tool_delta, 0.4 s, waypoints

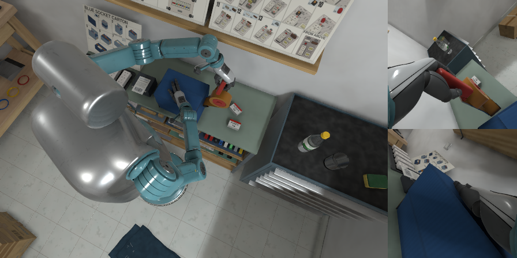R -99 1085 578, -12 90 43, -24 -45 86, 28, tips 56 104 74, 26 141 97, 4 153 103. L 123 847 518, -5 100 8, -90 -8 44, 16, tips 17 -29 124, 23 -60 125, 4 -59 125. Base. Camera 2072, -1 94 34, 100 1 0

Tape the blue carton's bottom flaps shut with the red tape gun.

R501492507505500500498t499499502i500499503m500497503 L498501502501500500485t503472490i497519492m500510495 B500501500
